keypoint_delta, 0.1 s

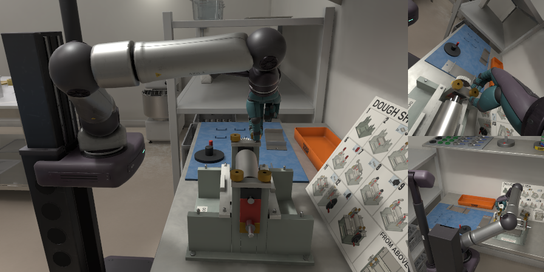R 121 251 695, 3 100 0, 16 -1 99, 17, tips 14 31 124, 24 63 125, 6 62 124, -10 43 56, -22 42 51. Base. Camera 439, -1 34 94, 100 2 0

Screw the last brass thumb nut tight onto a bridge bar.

R500500500502500513498500485t500503500i500498500m500499499r500499500l501499500 B500500500
